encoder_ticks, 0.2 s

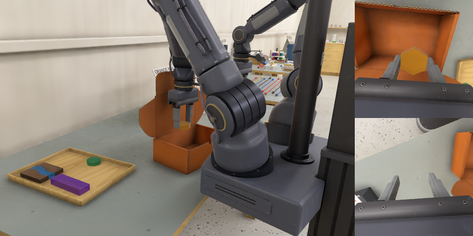R joints -34 4 -41 119 -21 57 4, 342 -290 211, 0 0 -100, 1 100 0, 60. L joints -16 35 18 115 -37 50 62, 363 36 137, 0 0 -100, -1 100 0, 51. Torso joints 513. Base. Camera -296 805 462, 64 -72 -29, -74 -67 2
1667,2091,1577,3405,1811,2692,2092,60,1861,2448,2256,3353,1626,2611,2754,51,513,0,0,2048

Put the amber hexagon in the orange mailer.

1667,2092,1577,3405,1811,2692,2092,60,1859,2460,2248,3357,1615,2596,2761,41,513,0,0,2048
